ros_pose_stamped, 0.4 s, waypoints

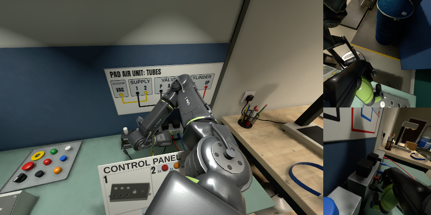R 277 -414 55, 16 -42 -89, -69 -70 20, 15, tips 17 26 106, 17 68 107, 6 43 73, -10 42 63, -22 39 56. L 399 299 352, 56 39 -73, 82 -14 56, 12, tips 18 -28 106, 17 -66 108, 7 -44 74, -10 -40 66, -21 -39 60. Base. Head -56 36. Camera 71 -74 575, 45 -67 -59, -83 -56 0
right_pose: {position: {x: 0.2766, y: -0.4140, z: 0.0546}, orientation: {x: 0.909, y: -0.348, z: 0.156, w: 0.171}}
right_gripper: {position: 0.0149}
right_thumb: {thumb_x: 0.0168, thumb_y: 0.0258, thumb_z: 0.1058}
right_index: {index_x: 0.0171, index_y: 0.0680, index_z: 0.1075}
right_middle: {middle_x: 0.0059, middle_y: 0.0432, middle_z: 0.0733}
right_ring: {ring_x: -0.0101, ring_y: 0.0416, ring_z: 0.0634}
right_little: {little_x: -0.0217, little_y: 0.0391, little_z: 0.0565}
left_pose: {position: {x: 0.3991, y: 0.2987, z: 0.3524}, orientation: {x: 0.660, y: 0.654, z: 0.363, w: 0.064}}
left_gripper: {position: 0.0118}
left_thumb: {thumb_x: 0.0176, thumb_y: -0.0282, thumb_z: 0.1063}
left_index: {index_x: 0.0174, index_y: -0.0661, index_z: 0.1076}
left_middle: {middle_x: 0.0065, middle_y: -0.0438, middle_z: 0.0737}
left_ring: {ring_x: -0.0099, ring_y: -0.0402, ring_z: 0.0658}
left_little: {little_x: -0.0214, little_y: -0.0387, little_z: 0.0596}
base: {forward: 0.0000, left: 0.0000, turn_left: 0.000}
head: {pan: -0.982, tilt: 0.634}

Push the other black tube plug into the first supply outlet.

right_pose: {position: {x: 0.3182, y: -0.3501, z: 0.0946}, orientation: {x: 0.911, y: -0.338, z: 0.163, w: 0.173}}
right_gripper: {position: 0.0148}
right_thumb: {thumb_x: 0.0168, thumb_y: 0.0252, thumb_z: 0.1060}
right_index: {index_x: 0.0171, index_y: 0.0685, index_z: 0.1072}
right_middle: {middle_x: 0.0058, middle_y: 0.0433, middle_z: 0.0737}
right_ring: {ring_x: -0.0101, ring_y: 0.0412, ring_z: 0.0637}
right_little: {little_x: -0.0207, little_y: 0.0391, little_z: 0.0592}
left_pose: {position: {x: 0.3984, y: 0.2988, z: 0.3525}, orientation: {x: 0.664, y: 0.651, z: 0.362, w: 0.063}}
left_gripper: {position: 0.0119}
left_thumb: {thumb_x: 0.0169, thumb_y: -0.0272, thumb_z: 0.1059}
left_index: {index_x: 0.0171, index_y: -0.0666, index_z: 0.1075}
left_middle: {middle_x: 0.0065, middle_y: -0.0436, middle_z: 0.0730}
left_ring: {ring_x: -0.0099, ring_y: -0.0409, ring_z: 0.0654}
left_little: {little_x: -0.0212, little_y: -0.0387, little_z: 0.0597}
base: {forward: -0.0002, left: -0.0001, turn_left: 0.000}
head: {pan: -0.980, tilt: 0.634}
